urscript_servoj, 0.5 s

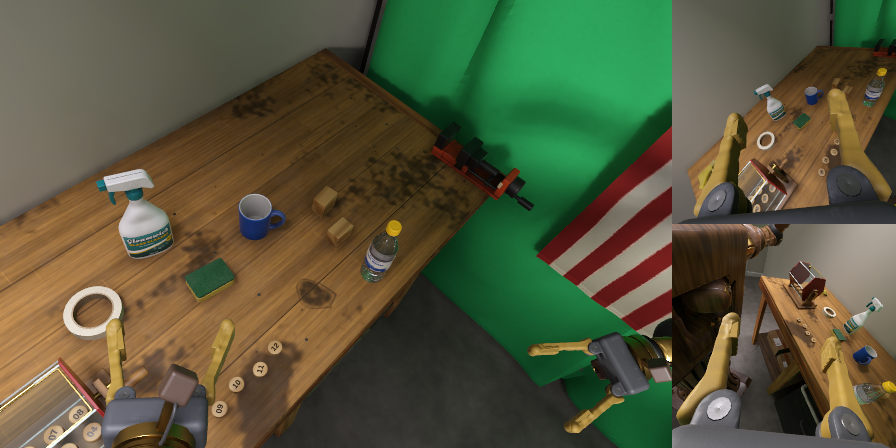R joints 147 56 45 121 12 -52 86, 329 -89 353, -23 93 -30, 96 27 10, 100. L joints 145 93 101 122 85 85 27, 357 454 497, 95 4 -31, 2 -100 -5, 100. Torso joints 478. Camera 170 370 1005, 55 -17 -82, -6 -98 17
servoj([2.5600, 0.9780, 0.7820, 2.1114, 0.2023, -0.9094, 1.4929]) # right
rq_move(0) # right
servoj([2.5346, 1.6295, 1.7635, 2.1266, 1.4919, 1.4831, 0.4669]) # left
rq_move(0) # left
set_torso([0.478])

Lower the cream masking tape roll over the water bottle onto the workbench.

servoj([2.5525, 0.9829, 0.7727, 2.1201, 0.1983, -0.9038, 1.4781]) # right
servoj([2.5119, 1.6451, 1.7772, 2.1443, 1.4902, 1.4730, 0.4700]) # left
set_torso([0.509])
